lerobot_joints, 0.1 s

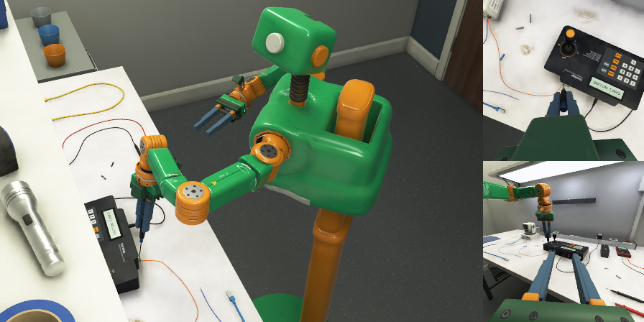R joints 29 78 -64 128 2 22 -122, 316 -40 187, 32 94 -10, 94 -33 -9, 35. L joints 103 70 -100 117 -98 97 -63, 335 305 136, 7 24 -97, 95 -32 -2, 12. Torso joints 781. Camera -226 1249 1353, 23 -70 -68, -94 -35 4
{"right_j1.pos": 29.0, "right_j2.pos": 77.7, "right_j3.pos": -63.6, "right_j4.pos": 128.0, "right_j5.pos": 2.4, "right_j6.pos": 22.2, "right_j7.pos": -122.0, "right_grip.pos": 44, "left_j1.pos": 102.8, "left_j2.pos": 70.2, "left_j3.pos": -100.1, "left_j4.pos": 116.9, "left_j5.pos": -97.9, "left_j6.pos": 97.3, "left_j7.pos": -63.3, "left_grip.pos": 15, "t1.pos": 780.7}

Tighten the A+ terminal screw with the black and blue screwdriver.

{"right_j1.pos": 29.2, "right_j2.pos": 77.6, "right_j3.pos": -63.6, "right_j4.pos": 127.8, "right_j5.pos": 2.3, "right_j6.pos": 22.3, "right_j7.pos": -121.8, "right_grip.pos": 44, "left_j1.pos": 102.5, "left_j2.pos": 70.2, "left_j3.pos": -99.9, "left_j4.pos": 116.0, "left_j5.pos": -97.6, "left_j6.pos": 96.5, "left_j7.pos": -63.2, "left_grip.pos": 0, "t1.pos": 780.5}
